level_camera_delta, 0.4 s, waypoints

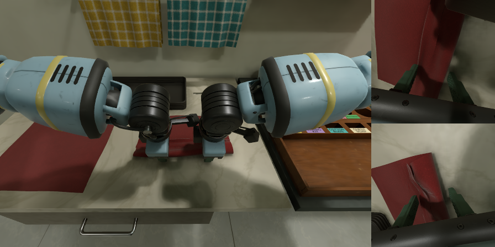R 64 384 285, 0 95 30, 0 30 -95, 62. L -65 384 286, 0 95 30, 1 30 -95, 61. Base. Head 0 45. Camera 1208, 0 70 71, 100 0 0

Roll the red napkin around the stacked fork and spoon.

R500504508501501499490 L499506507500500501490 B500500500
